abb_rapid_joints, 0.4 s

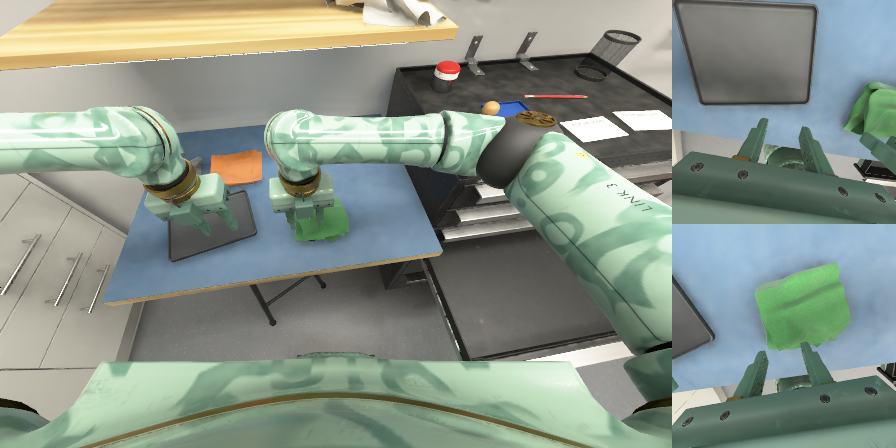R joints 90 3 -91 92 114 -105 111, 423 66 887, -1 4 -100, 18 -98 -5, 46. L joints 114 59 -116 128 113 -85 101, 396 237 911, 1 -7 -100, 17 -98 7, 44. Torso joints 281. Base. Head 0 58. Camera 158 0 1302, 53 0 -85, 0 -100 0
T_ROB_R: MoveAbsJ [89.7,3.4,-90.6,91.9,113.5,-104.8,111.4], vmax, fine, tool0;
T_ROB_R: g_MoveTo 46.2;
T_ROB_L: MoveAbsJ [114.5,59.3,-115.7,128.2,113.3,-84.6,101.2], vmax, fine, tool0;
T_ROB_L: g_MoveTo 43.8;
Set_torso [281.3];
Set_base [0.0,0.0,0.0];
Set_head [-0.1,58.0];

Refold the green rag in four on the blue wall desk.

T_ROB_R: MoveAbsJ [86.5,3.6,-91.3,92.0,109.2,-102.3,110.3], vmax, fine, tool0;
Set_base [0.0,0.1,0.0];
